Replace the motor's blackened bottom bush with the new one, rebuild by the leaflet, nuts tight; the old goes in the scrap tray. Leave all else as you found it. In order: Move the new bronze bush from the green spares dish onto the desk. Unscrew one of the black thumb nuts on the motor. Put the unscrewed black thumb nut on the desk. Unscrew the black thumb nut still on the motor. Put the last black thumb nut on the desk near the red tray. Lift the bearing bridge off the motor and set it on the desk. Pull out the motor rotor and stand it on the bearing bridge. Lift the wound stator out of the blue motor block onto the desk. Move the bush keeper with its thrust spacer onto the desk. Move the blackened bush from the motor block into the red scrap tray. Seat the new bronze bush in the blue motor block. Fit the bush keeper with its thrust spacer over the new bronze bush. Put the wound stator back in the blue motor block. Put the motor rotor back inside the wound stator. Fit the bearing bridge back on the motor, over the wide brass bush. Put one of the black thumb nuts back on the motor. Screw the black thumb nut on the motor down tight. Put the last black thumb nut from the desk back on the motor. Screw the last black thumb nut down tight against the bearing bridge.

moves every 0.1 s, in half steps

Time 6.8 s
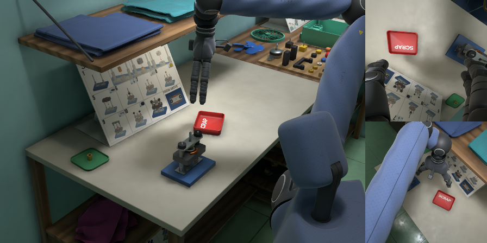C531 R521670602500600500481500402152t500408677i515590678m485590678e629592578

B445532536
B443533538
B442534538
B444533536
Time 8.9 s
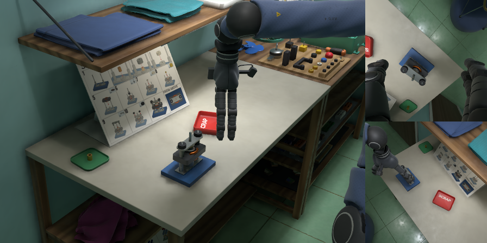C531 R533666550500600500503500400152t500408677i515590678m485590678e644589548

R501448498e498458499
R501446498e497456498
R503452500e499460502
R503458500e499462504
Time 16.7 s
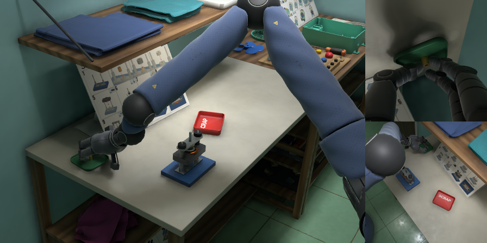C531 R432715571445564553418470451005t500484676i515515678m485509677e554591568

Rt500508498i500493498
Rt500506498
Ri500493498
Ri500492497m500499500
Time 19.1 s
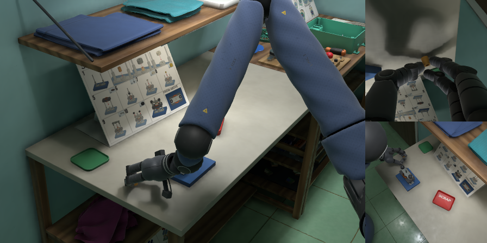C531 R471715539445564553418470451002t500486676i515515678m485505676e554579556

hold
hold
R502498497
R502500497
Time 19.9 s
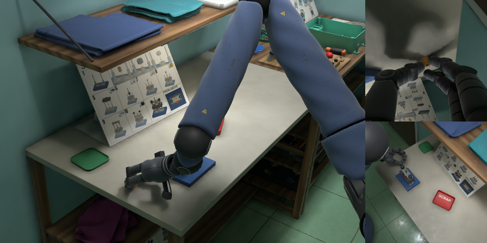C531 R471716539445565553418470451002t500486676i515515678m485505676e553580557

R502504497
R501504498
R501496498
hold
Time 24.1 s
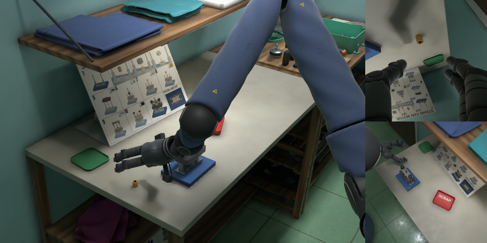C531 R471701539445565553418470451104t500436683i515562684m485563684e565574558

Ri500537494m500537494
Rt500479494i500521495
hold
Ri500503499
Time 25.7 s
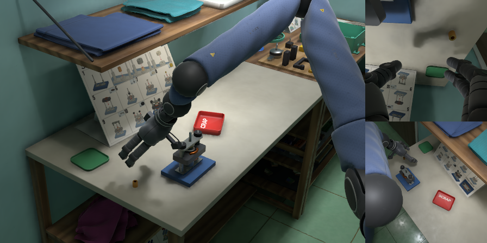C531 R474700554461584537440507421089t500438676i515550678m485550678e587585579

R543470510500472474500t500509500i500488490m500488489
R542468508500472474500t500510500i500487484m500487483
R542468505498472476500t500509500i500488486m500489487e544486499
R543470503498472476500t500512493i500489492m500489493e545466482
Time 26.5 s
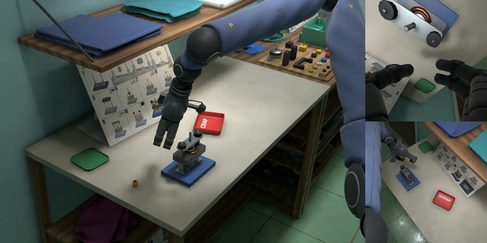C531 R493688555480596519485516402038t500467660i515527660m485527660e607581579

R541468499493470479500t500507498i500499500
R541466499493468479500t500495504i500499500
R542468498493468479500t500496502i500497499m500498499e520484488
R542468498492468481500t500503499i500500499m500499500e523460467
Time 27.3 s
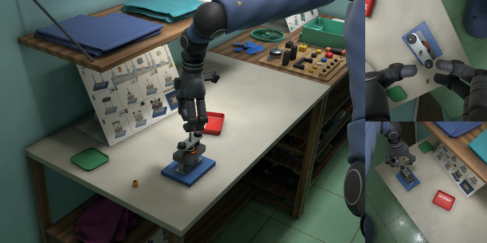C531 R510676555499600501532502405032t500472659i515526660m485526661e619571571

R530478498498492496500
R519484495
R510492497
hold
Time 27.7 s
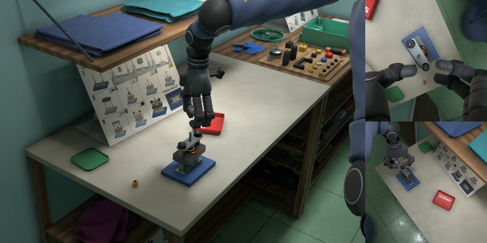C531 R513674555499600501534501406032t500472659i515526660m485526661e623570570

hold
hold
R494508495
R482522491
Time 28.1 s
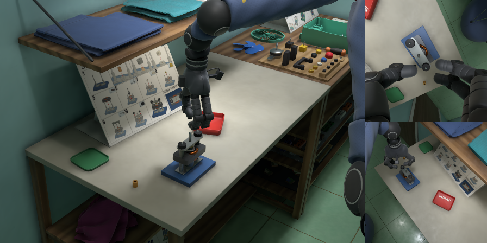C531 R512675554500600501534501406032t500472659i515526660m485526661e621570570

R470540487
R464552485500500500500
R474560488
R488560493
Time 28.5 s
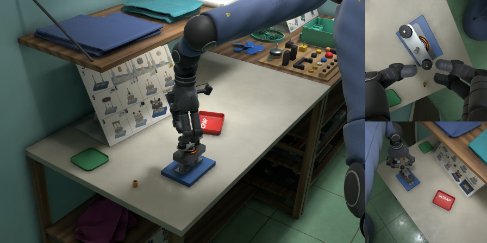C531 R505688552501600501534500406032t500472659i515526660m485526661e611573573

R501548496
R502532497
R502516497
hold
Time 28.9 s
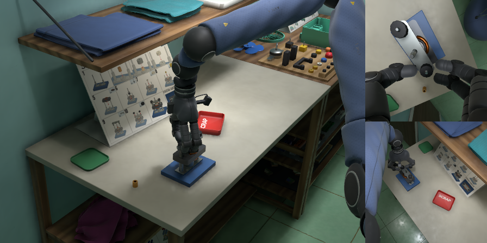C531 R505694552500600501534501406032t500472659i515526660m485526661e609578577

R501496498500500500500
Rt500504500i500496500m500495500
Rt500512500i500489500m500489500
Rt500503498i500497499m500497498
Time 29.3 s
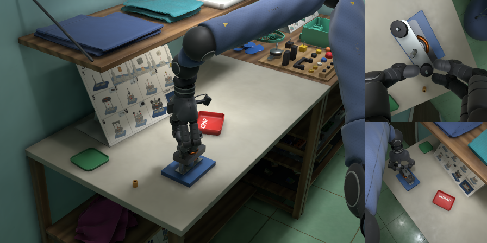C531 R505694552500600501534500406019t500478659i515520660m485520661e609577577

Rt500500499i500498500m500497500
Ri500499500m500499499
Rt500505498i500494498m500493498
Rt500511495i500490496m500489496
Rt500512494i500490495m500489495
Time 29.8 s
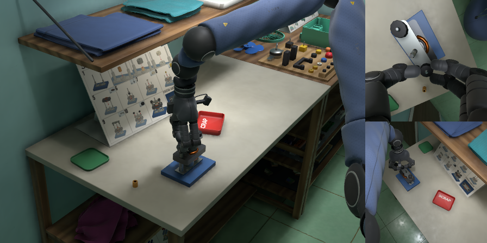C531 R505694552500600501534500406015t500479657i515516658m485518660e609578577

Rt500509495i500493497
Rt500508497i500494498m500490496
hold
Rt500508496
hold
R503498500500492500500
R501498498500460500500t500509496i500493497m500489495
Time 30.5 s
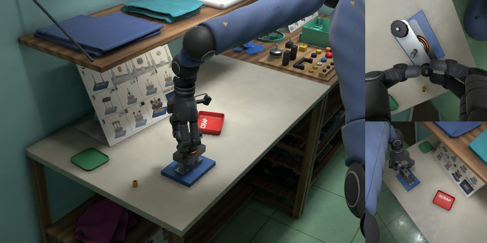C531 R505694552500600500536500407015t500480658i515515659m485518660e609577577

R501498498500424500500t500511495i500491496m500487494
R501498498502408501500t500512494i500490495m500486493
R502498497502404501500
R502498497502404501500
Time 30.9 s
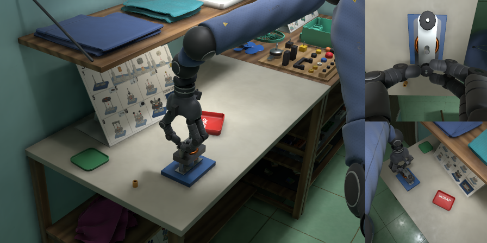C531 R505694552500600500584500446014t500479658i515515659m485517660e609574573

R502500497500404500500e494478478
R502500497500422500500
R502500497502458501500
hold
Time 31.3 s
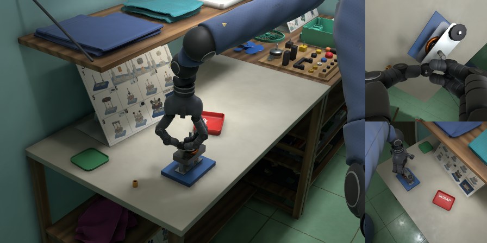C531 R505694552500600500600500496014t500479658i515515659m485517660e609570569

hold
R501496498500500500500
hold
hold
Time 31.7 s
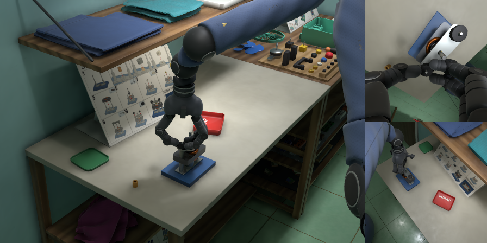C531 R505694552500600500600500497014t500479658i515515659m485517661e608569569

hold
Rt500511494i500492495m500488493
Rt500505498i500496498m500494497
Rt500499500i500501500m500501500
Rt500498500i500502500m500502500
Rt500497500i500503500m500503500
Ri500503500
hold
Ri500503500m500502500
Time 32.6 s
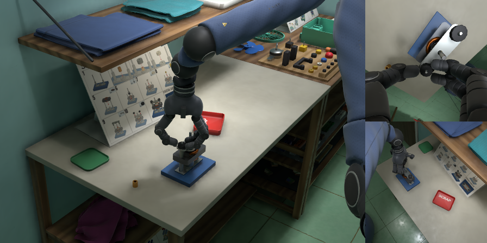C531 R505694552500600500600500497021t500476658i515518659m485520661e609569569

hold
R505494496t500492501i500511501m500510500e503510510
R511488496500502500500t500486504i500519507m500517506e508516516
R512484497t500484512i500520516m500519515e511520521
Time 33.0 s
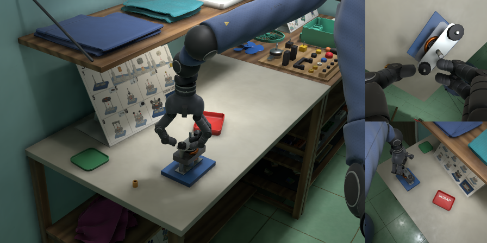C531 R506693551500600500600500496044t500466661i515533664m485533665e610571570

R511482499t500484517i500513514m500512514e510520520
R511482499i500506509m500506509e510514513
R511482496i500505504m500505504e509504505
R512486497i500504503e508502503
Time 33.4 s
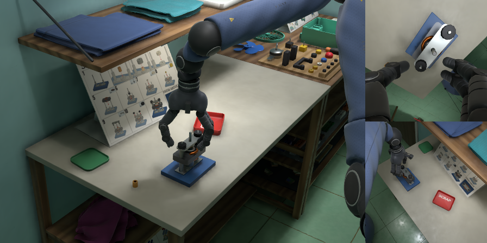C531 R508689551500600500600500496069t500453677i515545677m485545677e613573573

R511492499
R511498499t500499500
R510498497t500499500
R511496496
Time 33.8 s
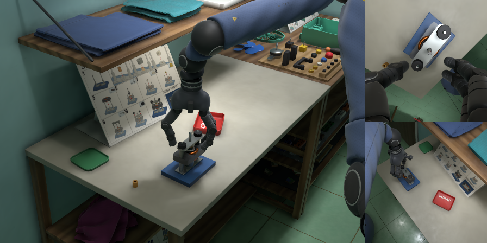C531 R510689551500600500600500496071t500452677i515546678m485546678e615573573

R512496497
hold
hold
R508498486
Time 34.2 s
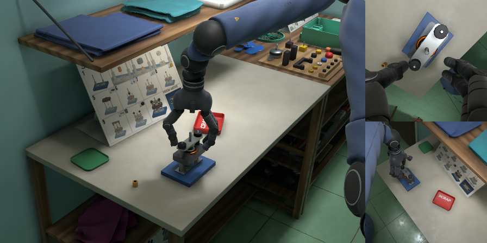C531 R511689551500600500600500496072t500452677i515546678m485546678e616573573

R517496475
R521496473
R524496478t500503500
R528498487500500500500
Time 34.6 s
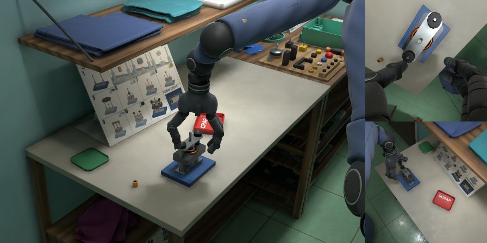C531 R515689546500600500600500496075t500449677i515546678m485546678e619573573

R532500495t500505500
R531500506
R525500517t500506499
R519500525
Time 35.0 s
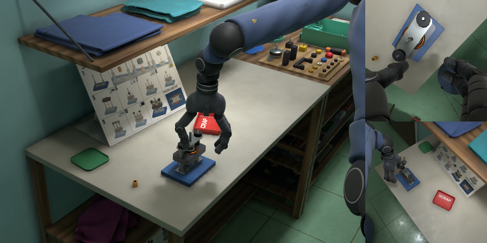C531 R520689547499600500600501499070t500454676i515546678m485546678e625575575

R513500533
R503500532
R498498526t500497501
R488496521t500496501
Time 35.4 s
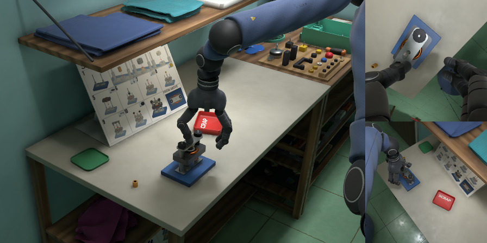C531 R521689554500600500600500497066t500458676i515546678m485546678e627576575

R484496518t500494501
R476496512t500492501
R472496501t500490501
R473498489t500491501
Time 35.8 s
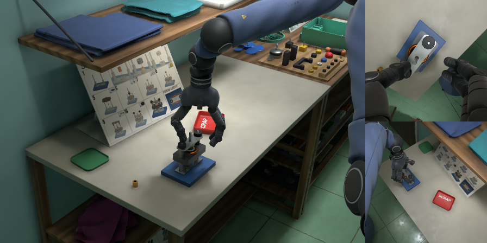C531 R516689556500600500600500496068t500455676i515546678m485546678e622575575

R478498480t500491501
R487498472t500493501
R493498469
R501498470
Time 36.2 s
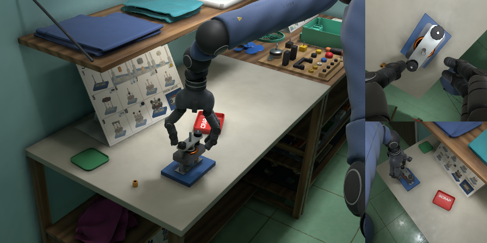C531 R512689551500600501600500496078t500446677i515546678m485546678e618574574

R507498472t500502500
R514498475t500504500
R520498478t500505500
R527498485t500506499
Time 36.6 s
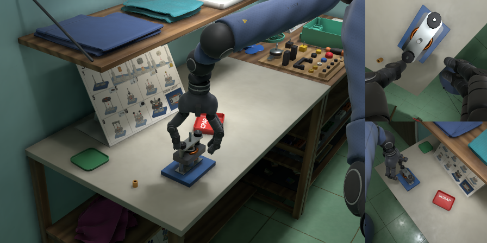C531 R515689546500600501600500496077t500447677i515546678m485546678e619574574

R532498495t500507499
R529496508t500507499
R525498517t500507500
R518500526t500506500
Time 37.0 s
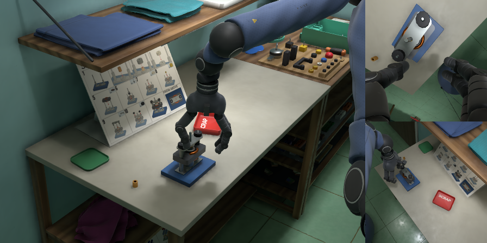C531 R520689547499600500600501498069t500455676i515546678m485546678e625575575

R511500531t500503500
R501500531t500499500
R496498525t500497500
R490496520t500495501
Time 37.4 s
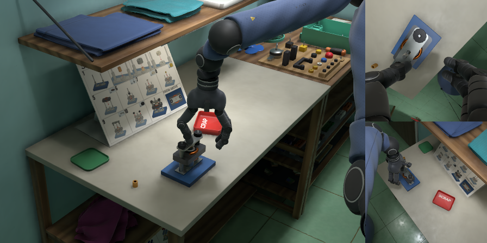C531 R521689554500600500600500497065t500459676i515546678m485546678e627576576

R484496518t500494501
R476496512t500491501
R472496503t500490501
R473498489t500490501
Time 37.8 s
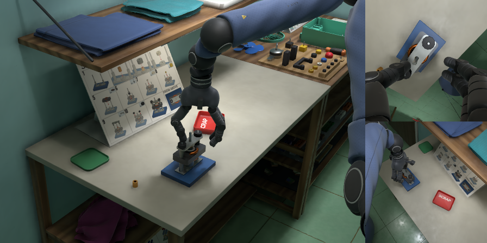C531 R516689556500600500600500496069t500455676i515546678m485546678e622575575

R477498477t500490501
R481498472
R484496472
R491496483t500502500
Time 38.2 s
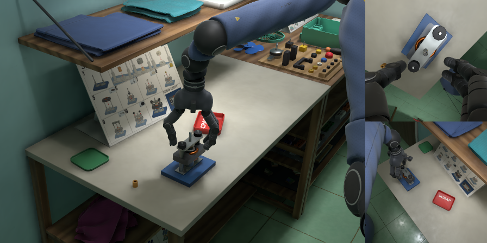C531 R511689551500600501600500496077t500447677i515546678m485546678e617574574

Rt500504499
Rt500505499
hold
R504496495t500502500
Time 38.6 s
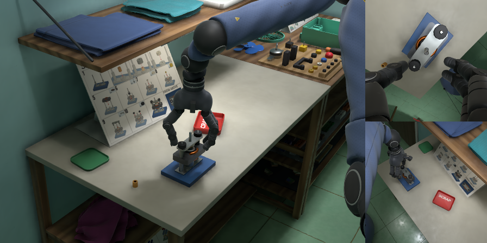C531 R511689551500600500600500496073t500451676i515546678m485546678e616574574

R508496486
R514496475
R521498473t500502500
R526498477t500504500
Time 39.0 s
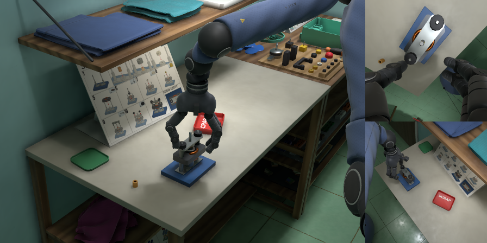C531 R514689547500600500600500496075t500449677i515546678m485546678e618574574

R530498488
R531498496t500506500e526506505
R529498508e526506505
R526500518t500506500e523508506
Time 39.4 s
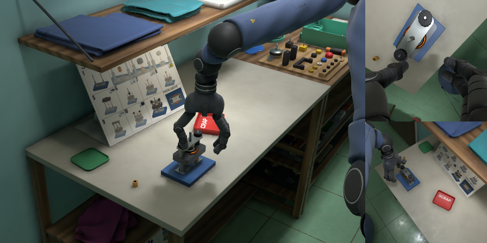C531 R519689546499600500600501498071t500453677i515546678m485546678e623575575

R518502526t500504500e518508506
R511502531
R502500530
R496498525t500496500
